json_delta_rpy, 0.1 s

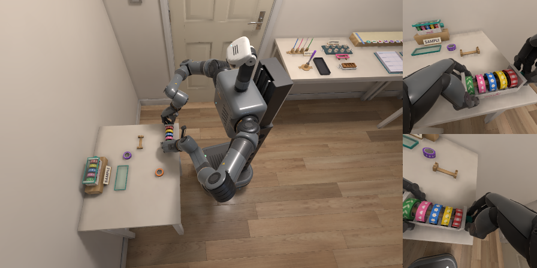R 402 -115 31, -8 25 -97, 85 -48 -20, 3, tips 16 36 122, 25 66 125, 6 45 121, -14 43 56. L 433 13 17, -8 -49 -87, -100 6 6, 28, tips 16 -16 123, 26 -76 125, 6 -45 63, -14 -42 56. Base. Camera 439 606 1105, -16 -48 -86, -96 27 3

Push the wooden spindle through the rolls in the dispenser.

{"right": {"position": {"x": 0.3, "y": 1.1, "z": 0.0}, "grip": 0.00, "thumb": {"thumb_x": 0.3, "thumb_y": 1.2, "thumb_z": -0.6}, "middle": {"middle_x": 0.0, "middle_y": -3.4, "middle_z": -2.4}}, "left": {"grip": 0.13}}
